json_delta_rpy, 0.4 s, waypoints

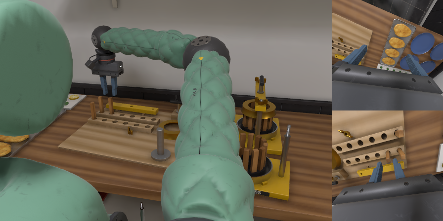R 943 146 119, 0 0 -100, 20 98 0, 30. L 697 377 316, 0 0 -100, 0 100 0, 110. Camera -158 -247 582, 89 14 -43, 15 -99 -2

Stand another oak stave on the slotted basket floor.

{"right": {"position": {"x": -0.2, "y": 0.9, "z": -24.7}, "rotation": {"roll": -0.1, "pitch": 0.0, "yaw": 0.0}}, "left": {"position": {"x": -0.1, "y": 0.2, "z": -0.1}, "rotation": {"roll": 0.1, "pitch": 0.0, "yaw": 0.0}}}
